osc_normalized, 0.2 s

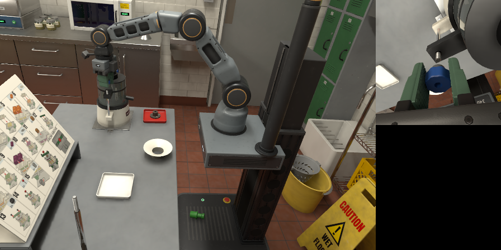R 586 -57 1067, -1 1 -100, -34 -94 -1, 28. Base. Camera 356 991 1555, -10 -84 -54, -99 6 9

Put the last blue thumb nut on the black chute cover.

[0.000, -0.001, -0.024, 0.000, 0.000, 0.000, 1.00, 0.000, 0.000, 0.000]
